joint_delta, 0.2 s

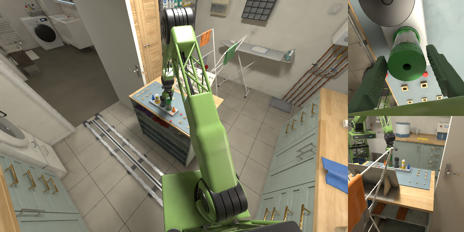R joints -9 52 104 0 24 144, 852 120 966, 0 0 -100, 70 -72 0, 63. Torso joints 841. Base. Head -8 50. Camera 16 184 1758, 64 -9 -77, -14 -99 0

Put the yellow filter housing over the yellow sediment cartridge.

R500489501500509506500 B500500500 E501500
